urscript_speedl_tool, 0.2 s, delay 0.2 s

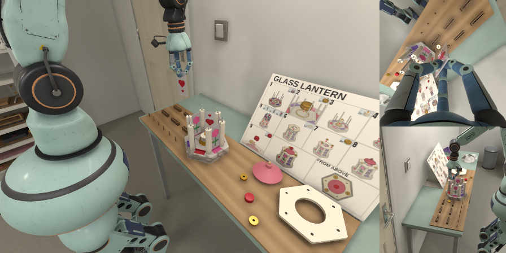R -52 236 705, 0 100 1, 65 -1 76, 0, tips 0 -9 146, 5 4 146, -5 4 145. Base. Camera 513, -4 58 81, 100 7 0

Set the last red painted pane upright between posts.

speedl(in_tool([-0.206, -0.155, -0.030, 0.00, -0.01, -0.33]), a=5)
rq_move(204)
set_thumb([0.000, 0.000, 0.000])
set_index([0.000, 0.000, 0.000])
set_middle([0.000, 0.000, 0.000])
set_base([0.000, 0.000, 0.00])
